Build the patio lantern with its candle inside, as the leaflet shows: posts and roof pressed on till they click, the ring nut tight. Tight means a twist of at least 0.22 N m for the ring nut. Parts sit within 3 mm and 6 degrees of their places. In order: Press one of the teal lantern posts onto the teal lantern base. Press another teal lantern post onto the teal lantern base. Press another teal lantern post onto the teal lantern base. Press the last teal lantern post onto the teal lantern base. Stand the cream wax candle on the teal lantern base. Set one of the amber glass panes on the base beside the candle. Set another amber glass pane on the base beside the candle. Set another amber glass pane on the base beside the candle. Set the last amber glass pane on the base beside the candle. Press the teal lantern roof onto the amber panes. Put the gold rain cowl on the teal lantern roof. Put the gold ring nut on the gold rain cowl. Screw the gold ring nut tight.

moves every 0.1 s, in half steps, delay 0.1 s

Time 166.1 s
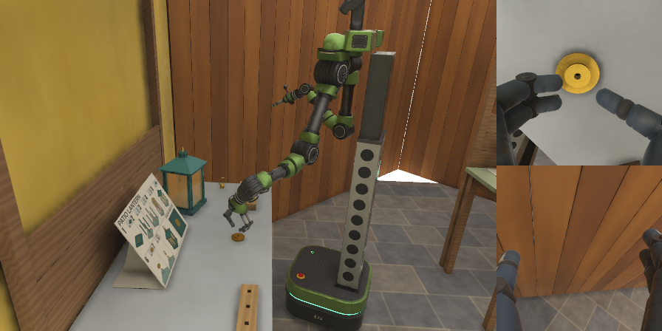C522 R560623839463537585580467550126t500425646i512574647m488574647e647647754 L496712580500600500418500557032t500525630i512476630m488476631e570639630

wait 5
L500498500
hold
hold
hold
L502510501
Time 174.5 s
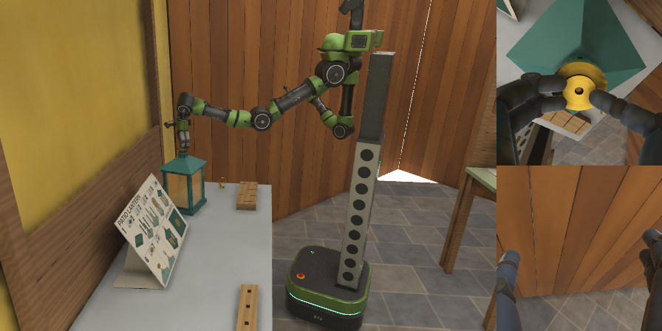C522 R561623839463537585580467550126t500425646i512574647m488574647e648647754 L427643650498600500456499590020t500518628i512480631m488481631e520605646

L504512502
L504512502
L504514500
L504512500
hold
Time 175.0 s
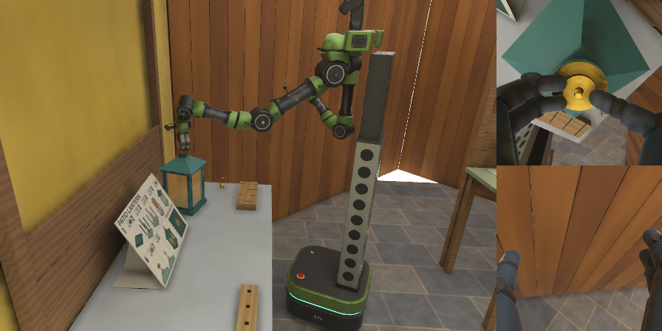C522 R561623839463537585580467550126t500425646i512574647m488574647e648647754 L427646651498600500456499590020t500518628i512480631m488481631e520606646

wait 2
L502500501t500491496i500508497m500508498
Lt500502509i500498508m500496509
Lt500525519i500474518m500473518
Lt500546518i500454516m500452515
Lt500553509i500452509m500450509
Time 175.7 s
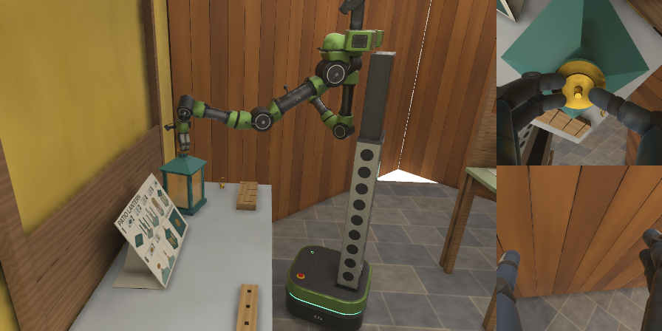C522 R561623840463537585580467550126t500425646i512574647m488574647e648647754 L426643651497600500456498590039t500529642i512473642m488474642e519604646

Lm500460502
Lm500483497
Lt500506498i500493498m500493498
hold
L507482504t500494499i500506499m500507499
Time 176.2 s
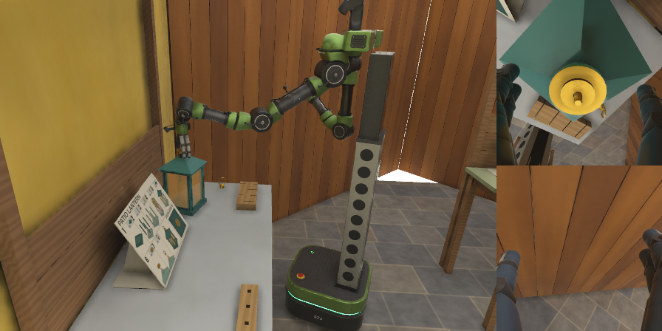C522 R560623839463537585580467550126t500425646i512574647m488574647e648647754 L426647650499600500456499590126t500574646i512428647m488427647e520606646

L505462503t500488500i500511500m500512500
L507440508502502501500t500488500i500511500m500512500
L516420521503504504500t500489500i500511500m500512500
L530430547504508504500t500489500i500511500m500512500
L549468576504512504500t500489500i500511500m500512500
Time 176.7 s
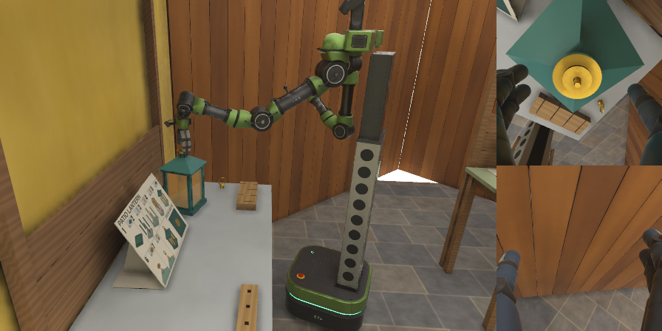C522 R560623839463537585580467550126t500425646i512574647m488574647e648647754 L428638652497600501457498590100t500560646i512442647m488443647e520606647

L564512599504514504500t500489500i500511500m500512500
L573546613504514502500t500489500i500511500m500512500
L574566615502512501500t500489500i500511500m500512500
L573578613500512500500t500489500i500511500m500505500
L571586607500512500500t500495500i500505500m500505500
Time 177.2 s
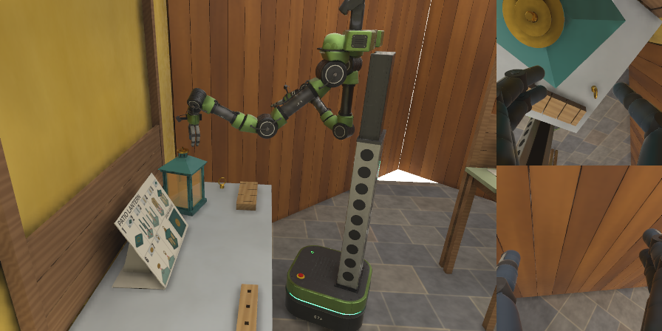C522 R561623840463537585580467550126t500425646i512574647m488574647e648647754 L440642672495600504465495594066t500543646i512459647m488461647e531619656

L572592601499514497500t500495500i500504500
L573598595499516497500t500495499i500504499m500505499
L571604590499516497500t500498500i500502500m500502500
L570610584497518496500i500501500
L571614578497518496500t500501500
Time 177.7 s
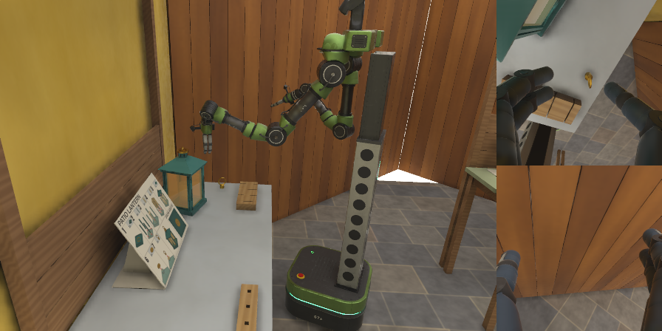C522 R561623840463537585580467550126t500425646i512574647m488574647e648647754 L453661691497600503475496597054t500536646i512465647m488465646e544630664

L569618573497520496500
L568622565497522496500
L562624556496522498500
L552620544498520499500
L538608530498518499500
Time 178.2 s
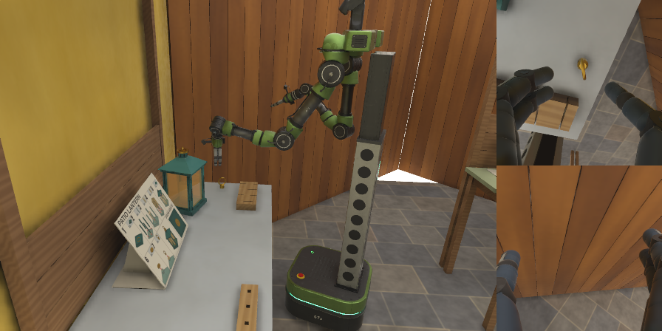C522 R561623840463537585580467550126t500425646i512574647m488574647e648647754 L466685704499600501488499599054t500536645i512465647m488465647e553635667

L525590517
L513566509500508500500
hold
hold
L503504499
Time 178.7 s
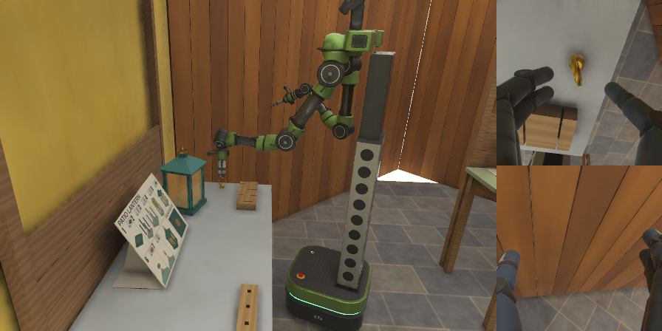C522 R561623840463537585580467550126t500425646i512574647m488574647e648647754 L470700707500600500495500600054t500536645i512465647m488465647e554636668

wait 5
L501498498
hold
hold
L501516498500502500500t500495500i500505500m500505500
L503534499
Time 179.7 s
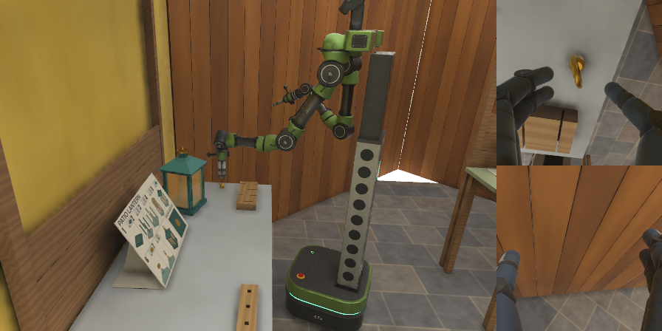C522 R561623840463537585580467550126t500425646i512574647m488574647e648647754 L470700707500600500496500600054t500536645i512465647m488465647e554636668

L504558497498502499500t500495500i500505500m500505500
L503574499t500495500i500505500m500505500
L503576499t500495500i500505500m500505500
L503570499t500495500i500506500m500505500
L503550499t500495500i500506500m500505500
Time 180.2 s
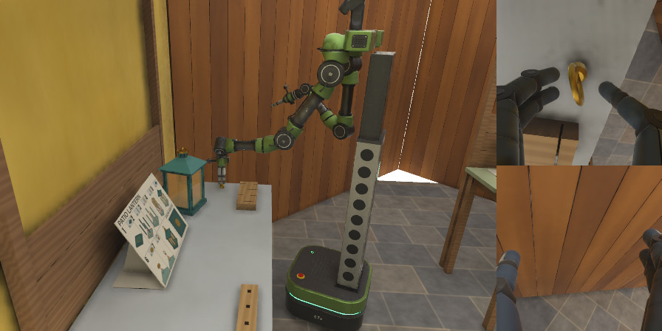C522 R561623840463537585580467550126t500425646i512574647m488574647e648647754 L470713707501600499497501600038t500528645i512473647m488473647e551634669

L503532499t500495500i500506500m500505500
L504518497t500495500i500506500m500505500
Lt500495500i500506500m500505500
Lt500495500i500506500m500505500
Lt500495500i500506500m500505500
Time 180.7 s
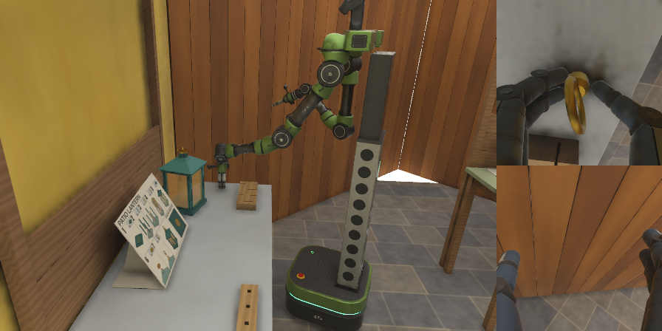C522 R561623840463537585580467550126t500425646i512574647m488574647e648647754 L470718707500600499497501600023t500521645i512481647m488480647e549633669

Lt500495500i500506500m500505500
Lt500499500i500500499m500505500
Lt500498499i500503499m500501499
L502498501t500485494i500513495m500511496
L502492501t500473486i500523490m500520491
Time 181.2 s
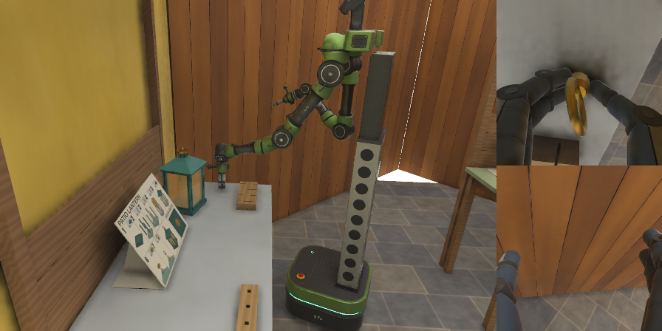C522 R561623840463537585580467550126t500425646i512574647m488574647e648647754 L470719707500600499497501600017t500518646i512484647m488484647e549633669

L500482500m500520491
L501472498m500520491
L501462498t500477489i500522490
L503456499
L503456499t500474486i500525488m500523489
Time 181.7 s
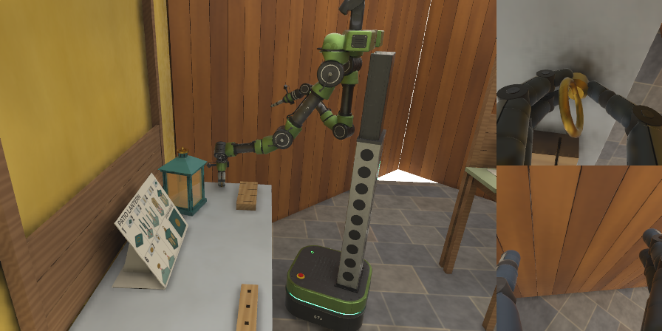C522 R561623840463537585580467550126t500425646i512574647m488574647e648647754 L470714707500600499497501600013t500515644i512485647m488484646e551634669

L502466501t500471483i500527486m500526487
Lt500468481i500530485m500528486
hold
L503496499
Lt500469482
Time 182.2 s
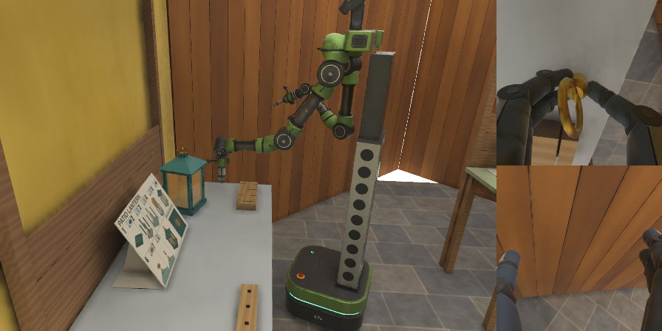C522 R561623840463537585580467550126t500425646i512574647m488574647e648647754 L470710707500600499497501600012t500514644i512485647m488485646e552635669

hold
L503494499
L499476497497496501500
L496454496496490500500
L488428487491482500500
L480408477489474499500
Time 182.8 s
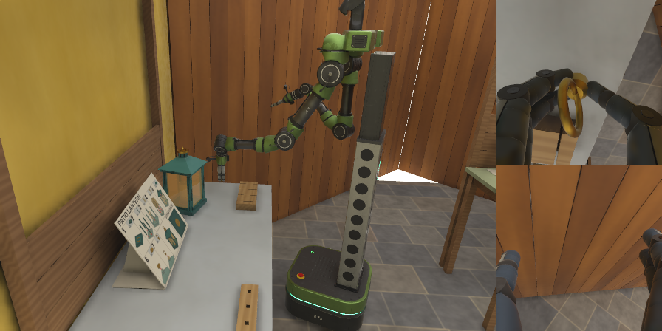C522 R561623840463537585580467550126t500425646i512574647m488574647e648647754 L469704706500600497492503600013t500514644i512485647m488485646e553635668

L467394463487468498500
L457386452489464499500
L448384443492462498500i500530484m500529485
L446386437496462500500
L442388433497462501500
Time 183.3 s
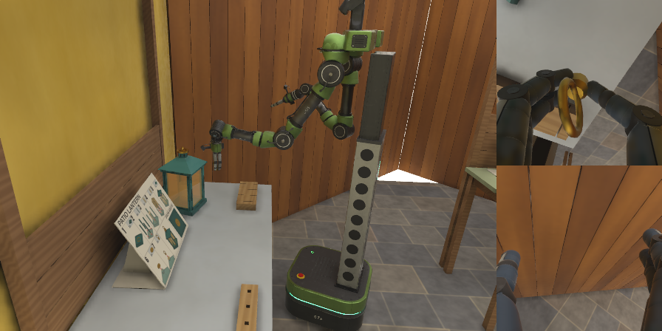C522 R561623840463537585580467550126t500425646i512574647m488574647e648647754 L461683697503600492470509595012t500515644i512485647m488485646e549633667

L441392430498462499500
L440392427500462500500
L440392427500464500500
L442394424500466500500
L440394423499466502500
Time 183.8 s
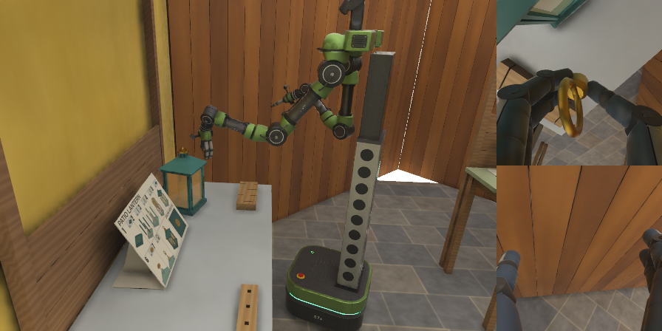C522 R561623840463537585580467550126t500425646i512574647m488574647e648647754 L448663683505600492447509584012t500515644i512485647m488485646e539626663

L441396421499466502500
L442398419499466502500
L443400418500468500500
L445400414500468500500
L445404410500468500500
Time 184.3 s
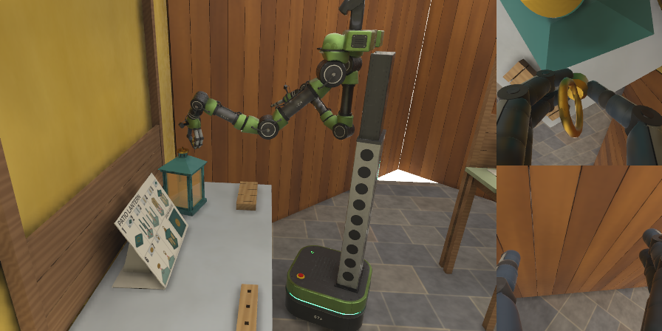C522 R561623840463537585580467550126t500425646i512574647m488574647e648647754 L436643668506600494429509570012t500515644i512485647m488485646e527615658

L446412410499466502500
L453438416499464502500
L462470429499464502500t500470483
L473504451500472500500
L486526470498480499500
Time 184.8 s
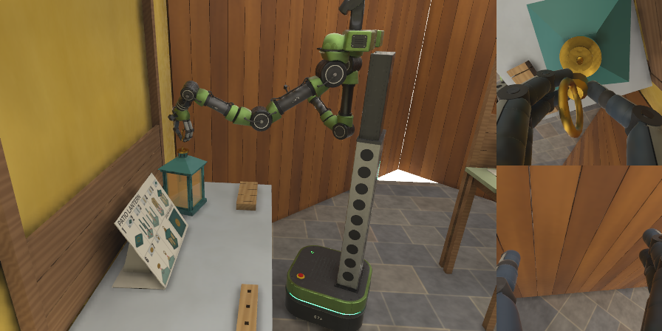C522 R561623839463537585580467550126t500425646i512574647m488574647e648647754 L427633652507600495415509552012t500515644i512485647m488485646e519605651

L496526487
L500516496
hold
hold
hold
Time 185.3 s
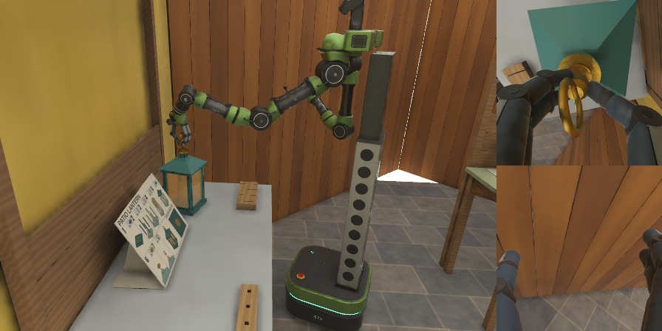C522 R561623840463537585580467550126t500425646i512574647m488574647e648647754 L426637650508600495413510548012t500515644i512485647m488485646e519605651

hold
hold
L504496502
L504496504
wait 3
L504496500502500501500t500470484m500529484
hold
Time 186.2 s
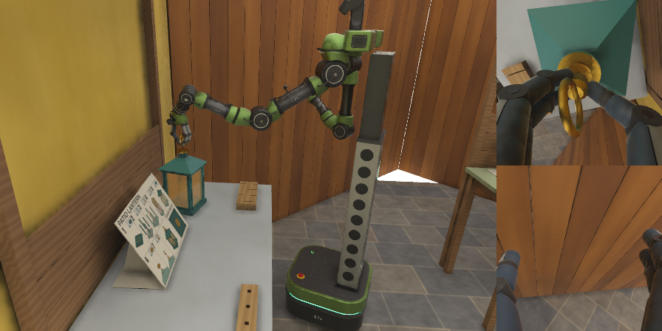C522 R561623840463537585580467550126t500425646i512574647m488574647e648647754 L426637651508600495413510548012t500515644i512485647m488485646e519605651

hold
L504498500
L503502499499500502500
L503504499
L503508499
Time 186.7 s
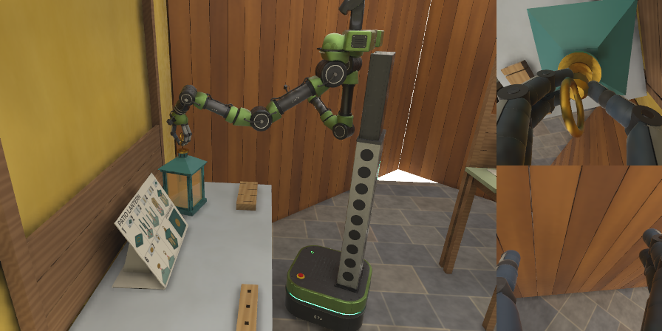C522 R561623839463537585580467550126t500425646i512574647m488574647e648647754 L426637651508600495413509548013t500515644i512486646m488485646e520606651

L504510500
L504512500
L504510502
L504510502
hold
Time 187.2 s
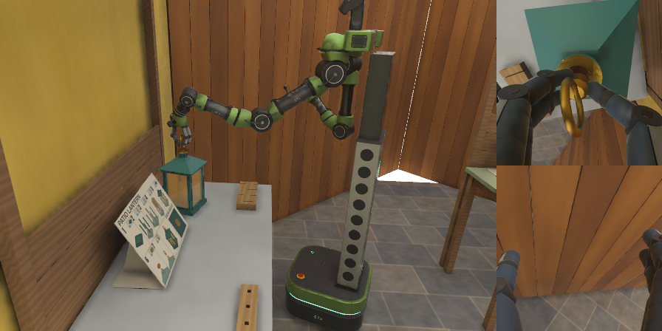C522 R561623839463537585580467550126t500425646i512574647m488574647e648647754 L426640650507600495413509548013t500515644i512486646m488485646e521607651

L502504501
hold
hold
hold
hold
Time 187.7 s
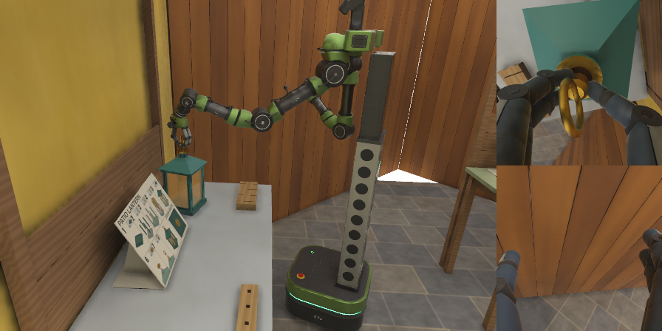C522 R561623840463537585580467550126t500425646i512574647m488574647e648647754 L426640651507600495413508548012t500515644i512486646m488485646e521607651

L502500501500514500500
L504500502500530500500
L504500502500542500500
L504500502500546500500
L504500502500548500500
L504500502500548500500
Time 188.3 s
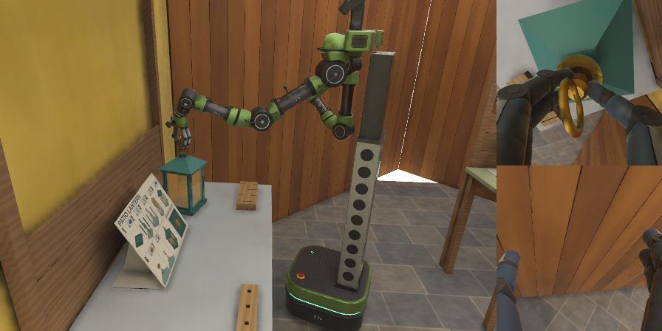C522 R561623840463537585580467550126t500425646i512574647m488574647e648647754 L426640651506600494425508565012t500515644i512486646m488485646e520605650

L504500502500548500500
L504500502500546500500
L504500502502534501500
hold
hold
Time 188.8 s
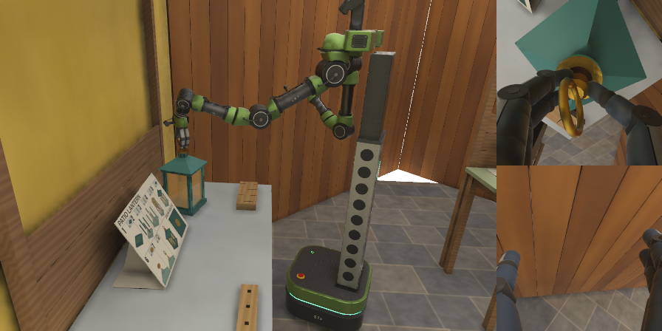C522 R561623840463537585580467550126t500425646i512574647m488574647e648647754 L426640651503600493447508584012t500515644i512486646m488485646e518603649

L502500501
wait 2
Lt500480491i500517493m500516494
Lt500492497i500509497m500508497
Lt500501500i500499500m500499500
Lt500502500i500499500m500499500
Lt500503500i500498500m500498500
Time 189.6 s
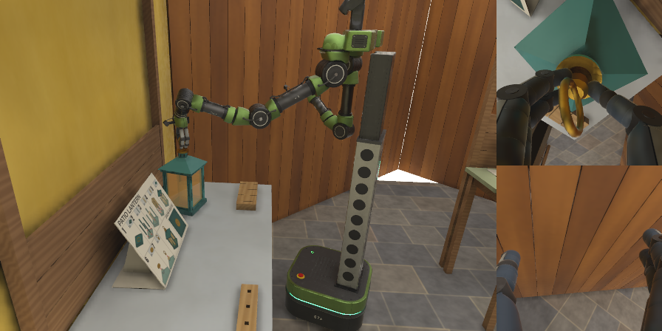C522 R561623840463537585580467550126t500425646i512574647m488574647e648647754 L426640651503600493449508585017t500517644i512483647m488483647e518602648

Lt500504500i500497500m500497500
Lt500512500i500487499m500488499
Lt500519501i500478499m500484500
Lt500525501i500475499m500479500
Lt500528501i500477501m500472500
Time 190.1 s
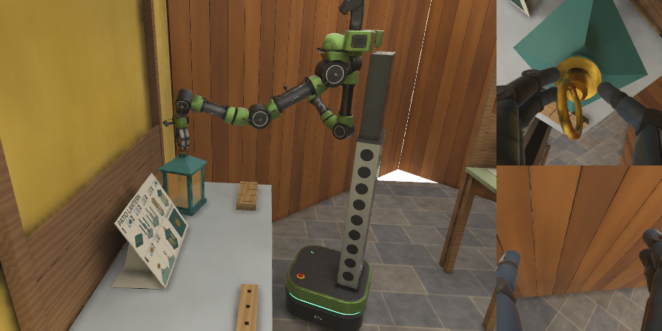C522 R561623840463537585580467550126t500425646i512574647m488574647e648647754 L426641651503600493449508585054t500536645i512464647m488467647e518602649

Lt500529500i500473500m500474500
Lt500529500i500472500m500472500
Lt500521499i500478499m500478500
hold
Li500495499m500493499
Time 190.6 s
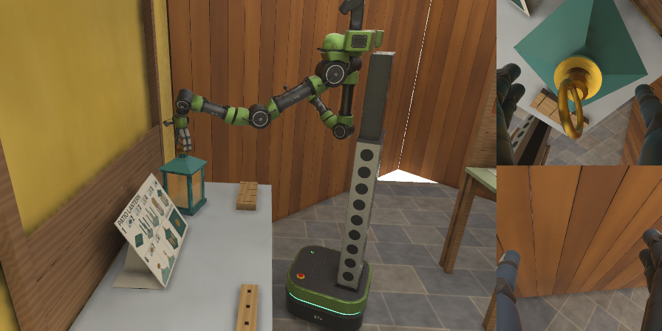C522 R561623840463537585580467550126t500425646i512574647m488574647e648647754 L426641651503600493448508585126t500574645i512428647m488428647e518602648

Lt500501500i500498500
L508492497500496500500m500499500
L518480491502490501500
L531466482505482503500
L543452472511476505500
L548450466511474505500
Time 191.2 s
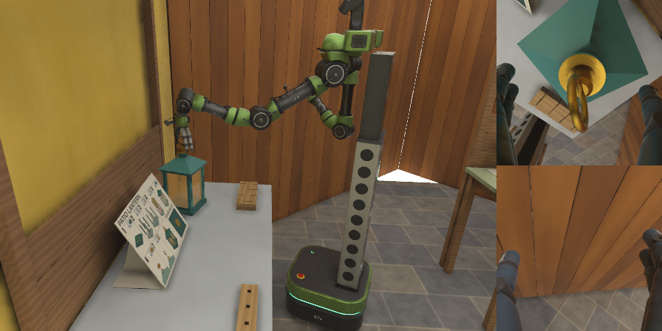C522 R561623840463537585580467550126t500425646i512574647m488574647e648647754 L429638649503600495443506582126t500575645i512426647m488426647e520606647

L550462463509480504500
L553476471505488503500
L558488478
L562494480
L562498471
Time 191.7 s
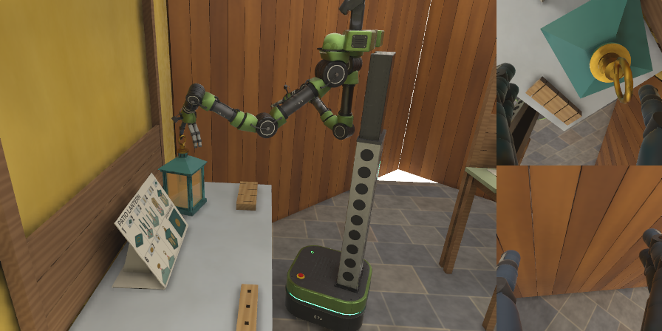C522 R561623839463537585580467550126t500425646i512574647m488574647e648647754 L438632643500600500435500576126t500575645i512426647m488426647e527614644

L549498455
L531498439t500498501
L504498435t500497501
L474498440
L453500461
